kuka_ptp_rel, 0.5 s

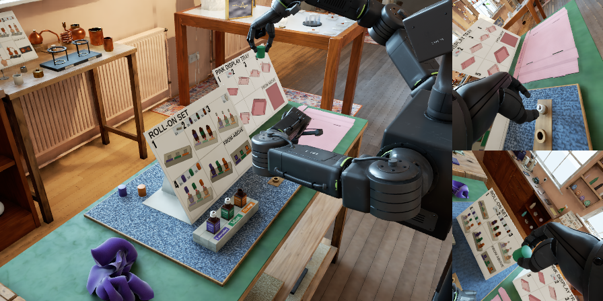R joints 126 34 -99 74 108 -73 12, 595 -141 1303, 0 0 -100, 87 50 0, 18, tips 12 24 105, 20 55 105, 5 54 105, -9 36 47, -18 35 42. L joints 79 -5 -97 74 57 -50 41, 500 -210 934, 0 -1 -100, -65 76 -1, 17, tips 12 -19 104, 13 -60 105, 6 -37 62, -8 -34 55, -18 -34 49. Torso joints 761. Base. Camera -43 885 1678, 51 -68 -52, -80 -60 0

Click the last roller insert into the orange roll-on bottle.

R: PTP_REL {A1 0.01, A2 -0.04, A3 0.01, A4 -0.09, A5 0.03, A6 -0.04, A7 -0.04}
R: GRIP(3.3)
L: PTP_REL {A1 -3.25, A2 -0.67, A3 1.44, A4 -2.00, A5 -2.49, A6 -0.76, A7 -1.93}
L: GRIP(16.9)
